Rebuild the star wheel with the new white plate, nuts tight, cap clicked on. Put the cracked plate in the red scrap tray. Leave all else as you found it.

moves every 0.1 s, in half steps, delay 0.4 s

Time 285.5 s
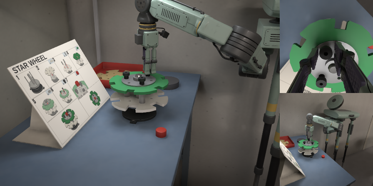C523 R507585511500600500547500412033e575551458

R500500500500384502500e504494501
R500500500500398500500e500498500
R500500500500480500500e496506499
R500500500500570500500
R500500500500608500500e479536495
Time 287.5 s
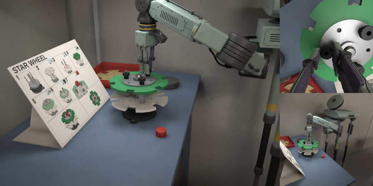C523 R507586511500600500416500446025e573556457

R500500498498618500500e498502500
R498500498500618500500e502496500
R498500498500618500500e504494501
R498500498500614500500e502498500
R498500498500616500500e500500500
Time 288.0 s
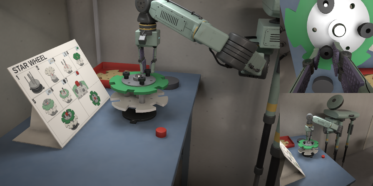C523 R507586511500600500408500540025e573556457

R498500498500616500500e498504500
R498500500500616500500e490518498
R498500500500600500510
R500500500500520500508e496506499
R500500500500430500500e516474501
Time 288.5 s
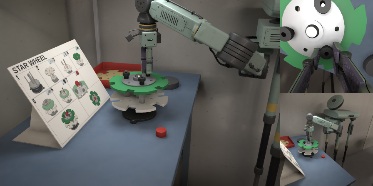C523 R507586511500600500506500600025e573556457

R502500500500390502500e524460504
R500500500500382500500e526458504
R500500500500384500500e512478504
R500500498500380500500
R500502500500380500500e502502498
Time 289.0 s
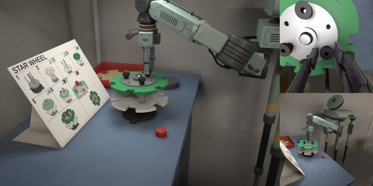C523 R507586511500600500511500599033e572557457

R500498500500382502500e498502500
R500500502500382502500e500500500
R500500500500384500500e500502500
R500500500502380500500e500500500
R498500500500382500500e498502500
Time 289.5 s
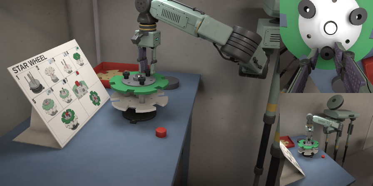C523 R507586511500600500410500544033e575551458

R500500500500384500500e500496502
R500500500500384500500e500500500
R500500500500384500500e500500500
R500500500500382500500e500498500
R500500500500382500500e498504500
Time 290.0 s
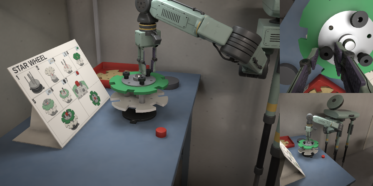C523 R507586511500600500414500448033e575551458

R500500500500380500500e500504498
R500500500500382500500e498502500
R500500500500380500500e500500500
R500500500500380500500e502500500
R500500500500384500500e500502500
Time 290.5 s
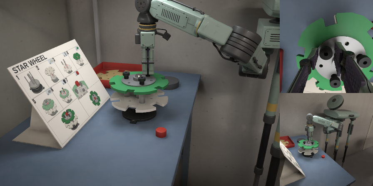C523 R507586511500600500519500402033e575551458

R500500500500382502500e500500498
R500500500500382500486e502498498
R500500500500380500500e502498500
R500500500500390500500e500502500
R500500500500432500500
